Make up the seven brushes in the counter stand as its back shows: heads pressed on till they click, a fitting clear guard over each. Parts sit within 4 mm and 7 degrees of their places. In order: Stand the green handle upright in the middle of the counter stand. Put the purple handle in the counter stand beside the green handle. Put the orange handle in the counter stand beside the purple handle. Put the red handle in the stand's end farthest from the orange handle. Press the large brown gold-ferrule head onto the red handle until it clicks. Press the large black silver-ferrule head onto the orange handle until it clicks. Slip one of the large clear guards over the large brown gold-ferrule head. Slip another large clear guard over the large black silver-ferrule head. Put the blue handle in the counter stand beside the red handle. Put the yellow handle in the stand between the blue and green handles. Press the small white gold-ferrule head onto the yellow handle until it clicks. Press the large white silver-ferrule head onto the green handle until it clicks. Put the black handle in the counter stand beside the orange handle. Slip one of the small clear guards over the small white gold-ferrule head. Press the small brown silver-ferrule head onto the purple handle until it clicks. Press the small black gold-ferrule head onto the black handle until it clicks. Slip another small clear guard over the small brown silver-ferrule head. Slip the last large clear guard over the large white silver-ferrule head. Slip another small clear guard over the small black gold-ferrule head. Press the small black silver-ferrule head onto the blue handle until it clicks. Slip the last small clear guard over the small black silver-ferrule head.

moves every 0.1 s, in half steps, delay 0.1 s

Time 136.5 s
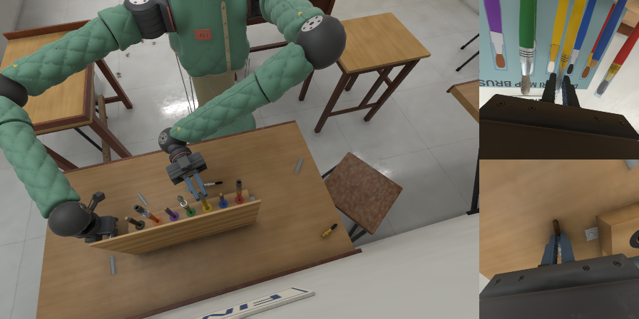C563 R388700286500600500599500514008e310632385 L470654303550500413587500550013e546588382

hold
hold
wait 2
L502498502
hold
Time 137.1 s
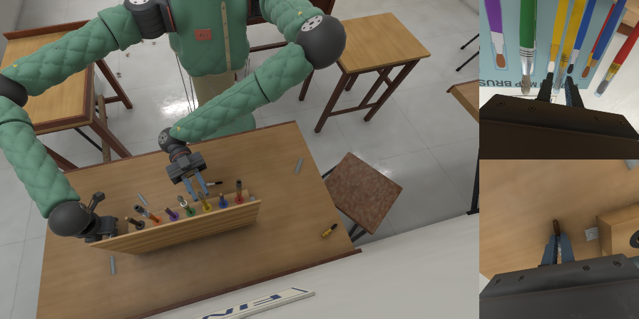C563 R388700286500600500599500514008e310632385 L470654303550500413587500550029e546588382

hold
R502496502
R502494502 L500498506
R502486502500498502500 L496500514
R500474504496494504500 L494500528502500504500
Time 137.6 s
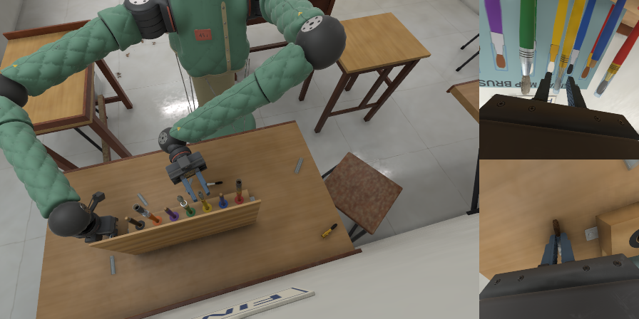C563 R388699286500600500599500514008e310632385 L469655304550500413587500550029e546588382

R498468506494486508500 L501502542502500510500
R496468510490478512500 L519508554504500518500
R498470510488472516500 L539512553506498528497
R500472510486468516500 L551514547507496534500
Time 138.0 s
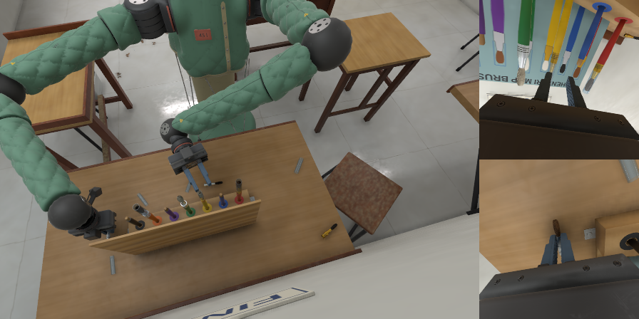C563 R387694287493600494596508526008e309630386 L471656312549507413586507550029e551589383

R500474510488468518500 L555518539509494536500
R500476512488468518500 L555516531509494536500e582540515
R504476514488468520500 L556516525509494536500
R508476514488470520500 L558512519509492536500
